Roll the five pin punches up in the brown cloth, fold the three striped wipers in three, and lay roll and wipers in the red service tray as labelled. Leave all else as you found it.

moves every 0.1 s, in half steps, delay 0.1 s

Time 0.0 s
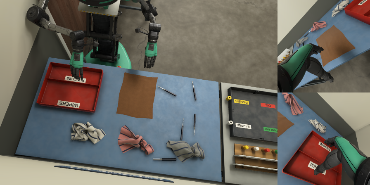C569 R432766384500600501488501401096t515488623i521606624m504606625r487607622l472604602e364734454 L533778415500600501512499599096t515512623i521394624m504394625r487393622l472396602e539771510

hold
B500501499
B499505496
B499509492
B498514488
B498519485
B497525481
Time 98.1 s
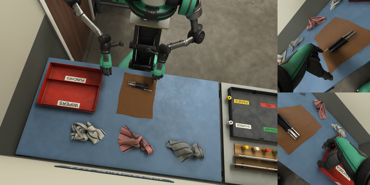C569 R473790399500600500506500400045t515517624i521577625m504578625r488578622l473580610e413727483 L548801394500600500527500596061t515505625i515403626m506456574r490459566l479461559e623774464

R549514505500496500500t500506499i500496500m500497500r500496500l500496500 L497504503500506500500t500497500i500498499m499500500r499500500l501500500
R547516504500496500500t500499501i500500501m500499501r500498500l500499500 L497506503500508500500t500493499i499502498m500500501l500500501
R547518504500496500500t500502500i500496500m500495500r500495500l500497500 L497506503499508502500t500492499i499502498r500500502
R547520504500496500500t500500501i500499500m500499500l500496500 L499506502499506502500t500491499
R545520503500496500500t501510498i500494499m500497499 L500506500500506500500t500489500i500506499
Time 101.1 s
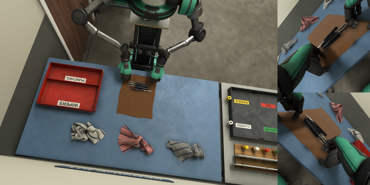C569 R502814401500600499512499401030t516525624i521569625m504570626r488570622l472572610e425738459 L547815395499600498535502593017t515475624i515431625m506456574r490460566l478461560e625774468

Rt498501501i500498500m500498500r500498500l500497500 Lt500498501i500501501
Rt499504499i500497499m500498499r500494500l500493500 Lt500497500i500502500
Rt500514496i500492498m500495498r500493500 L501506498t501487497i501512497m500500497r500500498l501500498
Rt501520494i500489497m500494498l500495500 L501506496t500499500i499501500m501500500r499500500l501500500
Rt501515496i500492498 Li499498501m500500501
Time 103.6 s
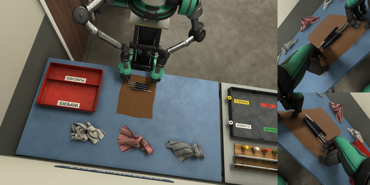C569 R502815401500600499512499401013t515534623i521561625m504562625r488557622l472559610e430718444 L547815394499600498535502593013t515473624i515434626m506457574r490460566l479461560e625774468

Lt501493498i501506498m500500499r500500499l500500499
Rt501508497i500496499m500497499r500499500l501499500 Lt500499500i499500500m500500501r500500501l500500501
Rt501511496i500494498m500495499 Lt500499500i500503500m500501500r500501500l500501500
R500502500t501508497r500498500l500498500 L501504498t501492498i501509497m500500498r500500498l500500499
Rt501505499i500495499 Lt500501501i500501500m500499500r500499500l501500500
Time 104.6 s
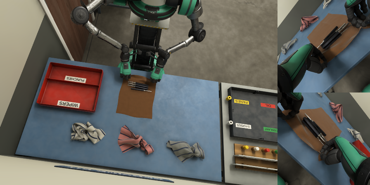C569 R502815400500600499512499401000t516542622i521557624m504558625r488555622l472557610e430718445 L547815394499600498535502593000t516459621i518449622m506456570r490460562l479461556e625774468

Rt501508497i499494498m500496499 Lt502484494i503515493m500500497l500500498
R500504500t501511496i499492498m500496499 L499500497t502485494i503514494m500500497r500500497l500500498
Rt502515494i499490497m500495498r500499500 Lt502482492i503517492m500500497l500499498
R500504500t503520491i499487495m500493497l500499500 Lt503480491i504520490m500500497r500499498l500499498
R500504500t503518492r500498500l500498500 Li504519490m500500497r499499498
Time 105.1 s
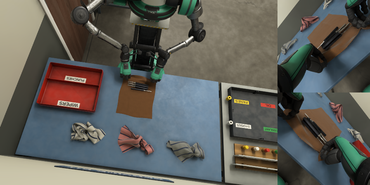C569 R502815400500600499512499401000t515544621i521556625m504556624r488553622l472556610e430718444 L547815394499600498535503593000t515459622i517450623m506456566r491460558l479460553e625774468

Rt503520490i499485494m500493497 L499500497t504478490i504521489m500499498l500499499
R499504497t504521490 Lt503477489r499499499l500499499
Rt504521489i500484493m501493497r500499500l501499500 Lt504477489i505522488m500499499l500499499
Lr500498499
Lt504477489
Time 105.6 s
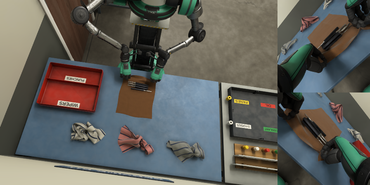C569 R502815400500600499512499401000t515545622i521556625m504555624r488552622l472554610e430718444 L547815393499600498535503593000t514458622i517450623m507455563r490458557l478459551e625774468

hold
Rt503521489 Lt504476489
hold
Li505523488
Rm500493497
hold
Rr500499500l500499500 Lt505475488i505524486
hold
Re496510505
R500500500 L499498497
R501496498i498484493e492512510 L499492496501500498500
R499488496500502500500e492510512 L499484496
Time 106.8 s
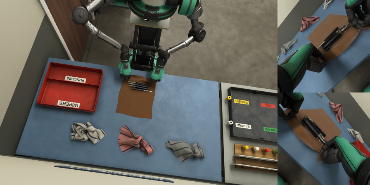C569 R502814400500600499512499401000t515545621i522556625m505554624r488550622l473552610e430719445 L547815393499600498535502593000t514458622i517451624m507455563r490457556l478459551e625774467

R499482496t504516492 L498478495503498499500
R501478496500502500500i498486494 L499476496
R501484496t500492505i499499501m500499502r500497500l500497500 L499482496t501499502i499499502m500502512r500503510l501502509
Rt500493505i498498501 L501492498
Ri498496500m500498501r500501500l500501499 Lt501498501
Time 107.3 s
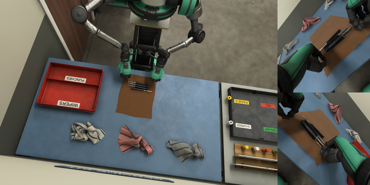C569 R502811399500600499511499401000t515548622i522555626m504552625r488549622l472551610e429719447 L547810392500600499535501594000t514459624i517448626m507457569r490460562l479460556e623774465

Rt501500500i499495498m500499499l500503500 Lt502490497i502511496m500499501r500500501l500500501
R498496499t501499499i500496498m500500499r500503500l500504500 L502496501500502500500t502491497i501508497
R496490499t501497501i500497499r500503500 L504492501500508500500t502494498i501503499m499500500r500499500
R491478497t500490502i500503500m500506501r500507500l500507500 L506484500500516500500t502502499i499490502m500500501r500500501
R485468495500502500500t500492502i500501500m500503501r500504500l500504500 L509476499500522500500t501502500i499491502m500500501r500500501l500500501
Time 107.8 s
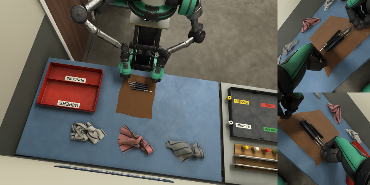C569 R501809398500600499511499401000t515545623i522555626m504552625r488552622l473554609e428717447 L547809392500600499538501592000t514461625i517451625m506457574r490460565l479461559e625773464

R481464493t500490501i500505500m500507500r500507500l500507500 L513472500500526500500t501502499i499493500
R479464493503502499500t500496500i500503500m500502500r500503500l500503500 L512472502503530499500t500501500i499495500
R479468493t500495500i499505500m500505500r500505500l500505500 L508480503503532499500t500504500i499494499
R480474495t500498500i499502500m500502500r500502500l500502500 L506486502500530500500t500503500i499496500
R480478495t500495500i500505500m500506500r500505500l500505500 L506492502500530500500t500505500i499495500
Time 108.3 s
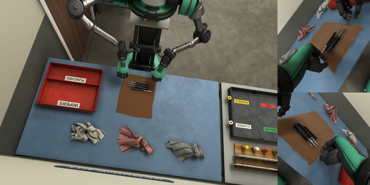C569 R496801397500600500509500400009t515535624i521560626m504559626r488559622l472562609e424713451 L549803392500600500558500582000t515464624i516443626m506456574r490460566l478461560e632768461

R478478497500498500500t500499500i500501500m500502500r500501500l500501500 L503492503500530500500t500503500
R478478497t500495500i500504500m500505500r500505500l500505500 L503494503502532501500t500505500i499495500
R480480497500498500500t500499500i500501500m499500500r500501500l500501500 L502496505502532501500t501503500
R480482497t500494500i500505500m500505500r500506500l500506500 L502496505500530500500t501505500i500495500
R478482497500498500500t501500500i500501500m500500499r499500500l500500499 L502496505500530500500t500502500i500497500
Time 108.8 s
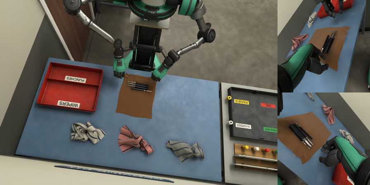C569 R491795395501600500511500401019t515530624i521564626m504564625r488565622l472567609e420709458 L550802393500600500580500560010t515470624i515436626m506456574r490460566l478461560e638762456

R477484498500498500500t500495500i500505500m500505500r500505500l500505500 L504496506500530500500t500505500i500495500
R477484498t500499500i500500499m500501500r500500499l501500500 L502496507500530500500t500502500i500498500
R477486498500498500500t500494500i500505500m500506500r500506500l500506500 L502498507500530500500t500506500i500495500
R477486498t500499500i500501500m500501500r500501500l500501500 L502498507500532500500t500501500i500498500
R479490499500498500500t500494500i500506500m500505500r500506500l500505500 L502498507502532501500t500506500i500495500
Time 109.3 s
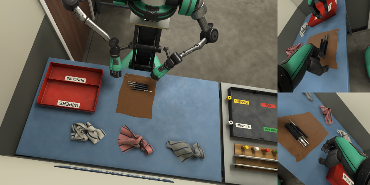C569 R485792395501600500512500401028t515525624i521568625m504568625r487569621l473571609e417707463 L551801395500600500592500539017t515475624i515431626m506456574r490460566l478461560e639759454

R478490501t500499500i500501500m500501500r500501500l500501500e489506526 L502496507502530501500t500501500i500498500
R478494501499498502500t500494500i500506500m500506500r500505500l500505500e490506524 L502498507500530500500t500506500i500495500
R478496501t500499500i500501500m500501500r500501500l500501500e490506524 L501500509500528500500t500501500i500499500
R483496500500498500500t500495500i500504500m500504500r500504500l500504500e494502517 L500498506500522500500t500506500i500495500
R489498502r500503500l500503500e495502513 L501500504501516498500t500507500i500493500
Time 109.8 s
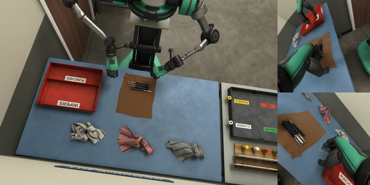C569 R480790395500600500514500401039t515520624i521574625m504574625r487574621l472576609e415708469 L551801397500600500599500513025t515481624i515425626m506456574r490460566l478461560e639757450

R493498502e497500508 Lt500507500
L500500500500504500500
R500500500
hold
hold
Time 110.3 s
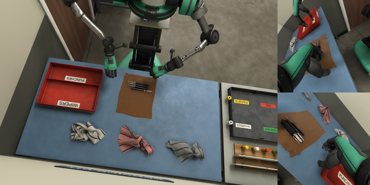C569 R478789395500600500514500401045t514517624i521576625m504577625r487577621l472579609e414708470 L551801397500600500600500505036t515488624i515419626m506456574r490460566l478461560e639757449

hold
R503502503504504495500
R509504510506508489500
R516508516510514482500
R522510522515518476500
R526510528519524469500
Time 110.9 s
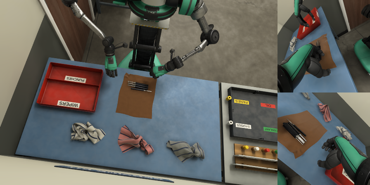C569 R481791397509599505507505400045t514517624i521576625m504577625r487577621l472579609e414709471 L551801397500600500600500505036t515488624i515419626m506456574r490460566l478461560e639757449

R530510534525532464500
R536508538530538457500e497520514
R539504539534542452500e496520518
R543500540539548448500e495520520
R545494541544554446500e495516521
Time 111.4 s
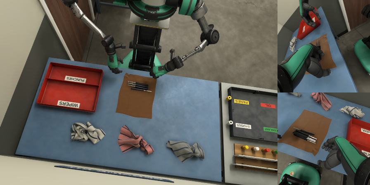C569 R491792407548585520482532407045t514517624i521576625m504577625r487577621l472579609e413712474 L551801397500600500600500505036t515488624i515419626m506456574r490460566l478461560e639757449

R546488539551560444500e497520520
R543482534557566441500e496516524
R538478530563570441500e495514526
R534470525567572441500e496516530
R527468520574574439500
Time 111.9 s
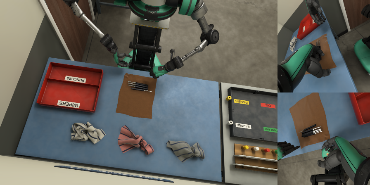C569 R504786416591540510469583454045t514516624i521576625m504577625r487577621l472579609e412716480 L551801397500600500600500505036t515488624i515419626m506456574r490460566l478461560e639757449

R521466514579578439500
R511466506584578441500
R502466501591578441500e496504535
R494470498595578440500e498504537
R488476498600576439500e496496535
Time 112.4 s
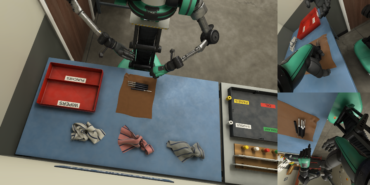C569 R507776416589503455515592536045t514516624i521576625m504577625r487577621l472579609e410718488 L551801397500600500600500505036t515488624i515419626m506456574r490460566l478461560e639757449

R482478496600574439500e498488531
R476484496601572440500e498486531
R473488497603570441500e499484527
R473492499604566439500
R472492501602564438500
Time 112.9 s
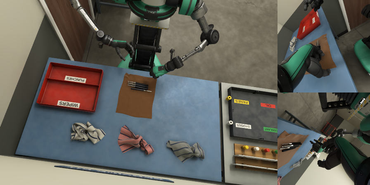C569 R500772413550530419581515556045t514516624i521576625m504577625r487577621l472579609e410715496 L551801397500600500600500505036t515488624i515419626m506456574r490460566l478461560e639757449

R474494502600562438500
R476496502598558439500e499474515 Le500500500
R478498503595554440500e500474511
R479498505601556436500e500468506 Le500500500
R480496503594554437500e503468503
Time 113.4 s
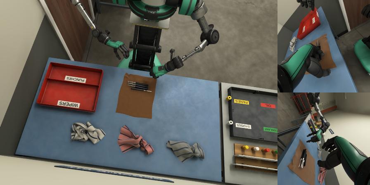C569 R493773415541575449579442478045t514516624i521576625m504577625r487577621l472579609e410708501 L551801397500600500600500505036t515488624i515419626m506456574r490460566l478461560e639757449

R484498503581550444500e501472503
R485498501576546446500e503478499
R487500500573544449500e501476496
R490498499567540454500e502476494
R492500499559536457500e502482494
